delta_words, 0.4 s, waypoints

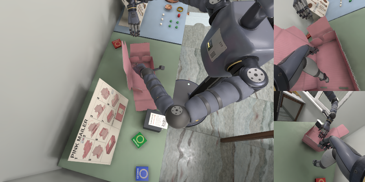R 4 810 799, 4 97 -25, 17 -26 -95, 52, tips 15 14 124, 22 80 126, 4 81 126, -12 81 122, -27 83 109. L 43 893 503, 3 100 4, 37 3 -93, 96, tips 15 13 123, 21 -106 124, 4 -106 125, -12 -107 122, -28 -104 102. Base. Camera 973, 1 92 39, 100 -1 0

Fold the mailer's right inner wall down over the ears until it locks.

R right 0 open 1t500501500i500499500m500500500r500500500 L down 23 tipnear 2 cw 15 tipleft 2t500499501i500501500m500500500r500500500l500500500 B500500500
